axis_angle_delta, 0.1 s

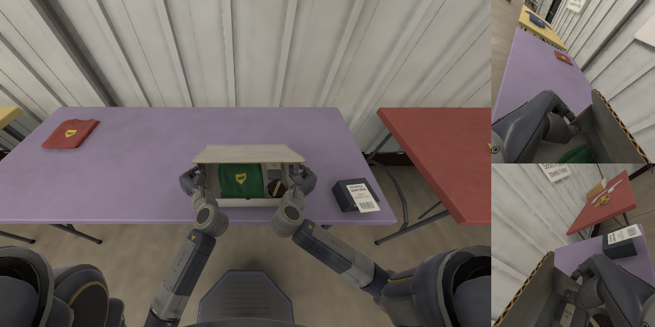R 483 -179 178, 93 18 -31, 16 -98 -10, 4, tips 16 33 124, 19 60 127, 7 45 63, -10 43 56, -22 42 51. L 481 163 179, 93 -17 -32, -15 -98 10, 0, tips 15 -38 124, 17 -52 126, 6 -45 63, -10 -43 56, -22 -42 51. Base. Camera 106 0 686, 61 0 -79, 0 -100 0

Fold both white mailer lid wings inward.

right position: 0.1 -0.2 -0.3; rotation: -0.50 0.85 0.15 0.6; gripper: 2.7; thumb: -0.1 -1.5 0.0; index: -0.2 2.1 -0.4; middle: 0.0 -0.2 0.8; ring: 0.0 -0.2 0.6; little: 0.0 -0.2 0.5
left position: 0.0 -0.3 -0.3; rotation: 0.28 0.74 -0.61 0.8; thumb: 0.0 -1.4 -0.5; index: 0.2 0.9 -0.4; middle: 0.0 0.0 0.0; ring: 0.0 0.1 0.0; little: 0.0 0.0 0.0
base: 0.0 0.0 0.0
